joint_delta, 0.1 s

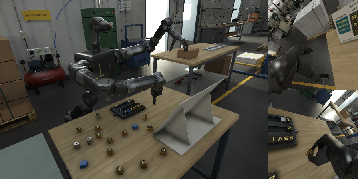R joints 90 23 -87 77 119 -72 -66, 486 -11 79, 1 0 -100, -41 91 0, 11, tips 15 28 124, 15 63 125, 6 45 63, -10 43 56, -22 42 51. L joints 105 52 -56 86 73 -100 27, 540 339 356, 0 0 -100, -100 1 0, 96, tips 15 12 123, 21 -106 124, 4 -106 125, -13 -107 122, -28 -104 102. Torso joints 244. Base. Camera 823 -905 612, -43 79 -42, 88 46 -4

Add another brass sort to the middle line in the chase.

R494516503586517438425489t502515496i502485495m500500500r500500500l500500500 L499500500500500501500500 B500500500
